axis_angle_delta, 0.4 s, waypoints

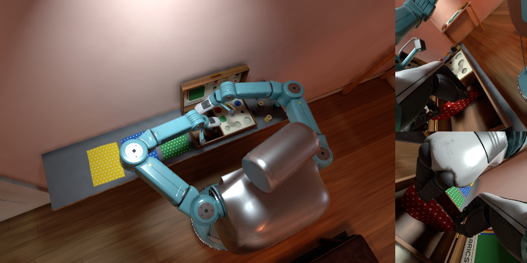R 517 42 107, 23 0 -97, -1 100 0, 0, tips 13 32 124, 21 42 122, 6 45 63. L 408 28 109, 1 0 -100, -11 99 0, 0, tips 14 -37 125, 17 -51 125, 6 -44 65. Base. Camera 76 345 1136, 32 -23 -92, -40 -91 9

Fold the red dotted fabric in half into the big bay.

right position: 0.0 2.8 2.0; rotation: 0.67 0.29 -0.69 0.6; thumb: 0.4 1.2 -0.3; index: -0.2 -0.8 -0.4; middle: 0.0 0.0 0.0
left position: 0.0 2.8 2.0; rotation: -0.54 0.05 0.84 0.1; thumb: 0.2 -1.1 -0.3; index: 0.2 0.9 -0.4; middle: 0.0 0.0 0.0
base: 0.0 0.0 0.0
